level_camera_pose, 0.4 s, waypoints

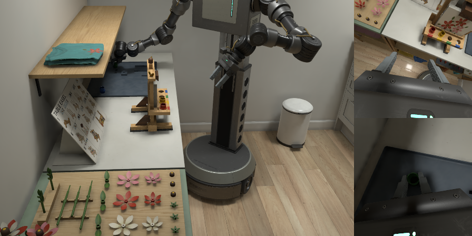R -441 915 2328, -34 74 58, 86 0 51, 28. L 184 660 1460, -61 78 -13, -22 -1 98, 82. Base. Camera 1734, 0 51 86, 100 -1 0
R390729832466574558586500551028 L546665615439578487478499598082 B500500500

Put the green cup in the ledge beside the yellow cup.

R390727832466574558586500551023
